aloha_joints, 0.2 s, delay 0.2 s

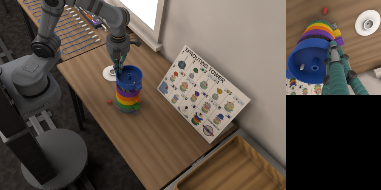R joints -33 80 14 99 -22 79 91, 418 -158 226, 0 0 -100, -34 94 0, 6. Torso joints 713. Base. Camera -23 -810 1092, 41 44 -80, 79 -61 8
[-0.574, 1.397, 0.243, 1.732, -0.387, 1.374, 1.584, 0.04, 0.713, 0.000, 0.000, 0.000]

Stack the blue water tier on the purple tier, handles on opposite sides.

[-0.602, 1.426, 0.282, 1.786, -0.347, 1.258, 1.624, 0.00, 0.713, 0.000, 0.000, 0.000]
